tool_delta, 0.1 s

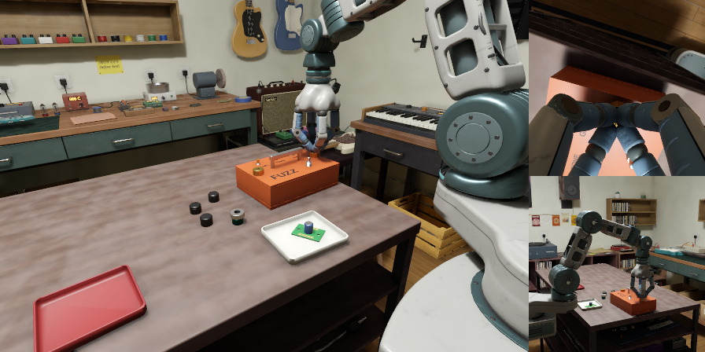R 126 250 751, 0 100 1, 11 1 -99, 5, tips 0 -12 156, 12 0 156, 0 12 156, -13 0 156. Base. Camera 1222, -1 41 91, 100 3 0

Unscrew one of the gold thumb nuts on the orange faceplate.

R500501505500500498499t500500500i499500499m500499499r501500499
